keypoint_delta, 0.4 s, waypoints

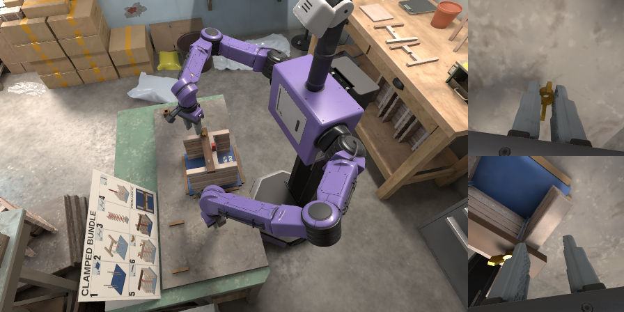R -183 828 695, 0 100 0, -84 0 54, 40. L -83 972 345, 0 100 0, 83 0 56, 17. Base. Camera 1042, -2 83 56, 100 2 0

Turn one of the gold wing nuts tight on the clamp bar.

R534500505506500520498500480 L500499501487500490516500509 B500500500
